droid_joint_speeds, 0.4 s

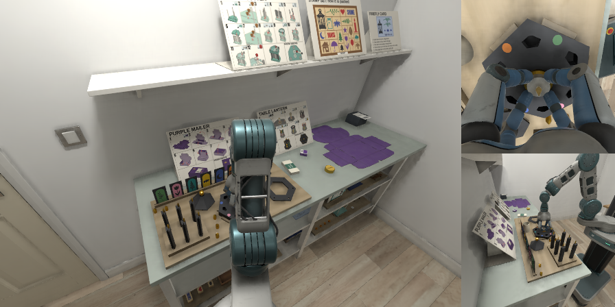R joints 41 -5 14 125 0 41 -150, 438 -292 67, 0 1 -100, -41 91 1, 32, tips 0 -25 157, 26 0 157, 0 27 157, -25 0 157. Torso joints 583. Base. Camera 8 107 751, 63 -52 -58, -64 -77 0

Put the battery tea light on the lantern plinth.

[0.00, 0.00, 0.01, 0.00, 0.00, -0.01, 0.00, 0.77, 0.000, -0.029, 0.008, 0.045, 0.000, 0.015, -0.003, 0.045, 0.015, -0.039, 0.000, 0.013, 0.000, 0.000, 0.000, 0.000]
